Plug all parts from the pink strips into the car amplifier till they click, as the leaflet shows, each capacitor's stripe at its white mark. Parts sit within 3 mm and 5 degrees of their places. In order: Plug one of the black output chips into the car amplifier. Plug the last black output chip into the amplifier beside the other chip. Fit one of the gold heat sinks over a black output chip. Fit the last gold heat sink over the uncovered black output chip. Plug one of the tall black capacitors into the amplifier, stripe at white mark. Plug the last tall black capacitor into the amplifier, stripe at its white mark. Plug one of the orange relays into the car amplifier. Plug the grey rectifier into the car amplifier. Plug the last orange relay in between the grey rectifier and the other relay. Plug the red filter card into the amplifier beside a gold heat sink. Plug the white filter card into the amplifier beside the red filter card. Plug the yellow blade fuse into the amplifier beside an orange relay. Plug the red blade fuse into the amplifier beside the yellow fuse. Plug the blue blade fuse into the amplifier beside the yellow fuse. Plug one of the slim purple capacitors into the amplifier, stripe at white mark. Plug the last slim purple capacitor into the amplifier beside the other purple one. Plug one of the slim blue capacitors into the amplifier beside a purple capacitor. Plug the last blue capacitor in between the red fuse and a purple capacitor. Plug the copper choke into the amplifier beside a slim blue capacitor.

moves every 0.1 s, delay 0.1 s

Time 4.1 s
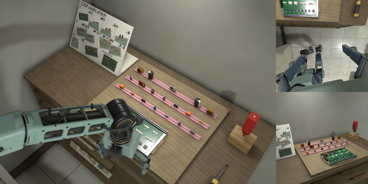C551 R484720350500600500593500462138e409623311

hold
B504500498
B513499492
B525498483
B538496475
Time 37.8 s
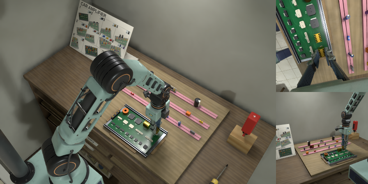C551 R516775421499600500563501578021e478638378

R500507500
R500507500
R500507500
R500509500
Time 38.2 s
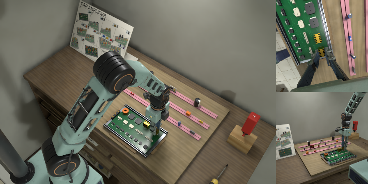C551 R516777421499600500563500578021e480639379

R500512500
hold
R500511500500501500500
R500507500
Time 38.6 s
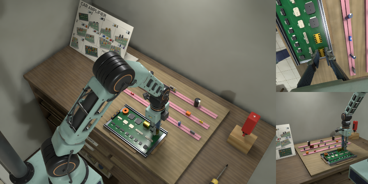C551 R516778421500600500563500578021e480639379

R500503500
R500502500
hold
hold
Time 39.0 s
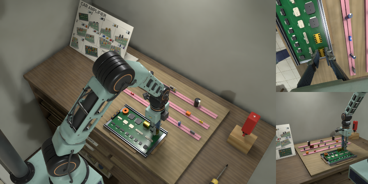C551 R516778420500600501563500578021e479639379

R500502500500500500510
R500502500500500500509
hold
hold
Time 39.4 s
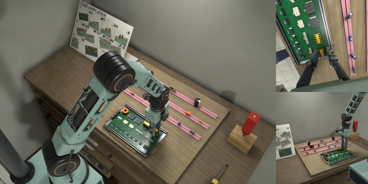C551 R515778420500600501563500578030e480639379

R501494500
R501486500
R507478506
R519475516
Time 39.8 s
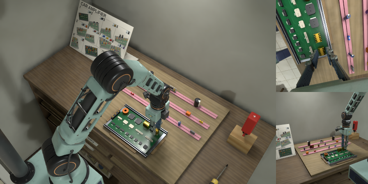C551 R516774421500600501563500578030e478638378

R530478524500500500516
R537486528501500499500
R540492531
R542495532502500499500
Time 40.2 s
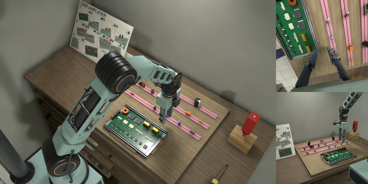C551 R530766432501600501563498578046e481640379

R541497532502500498500e518524519
R541497532502500498500
R540499533502500498500
R542502532
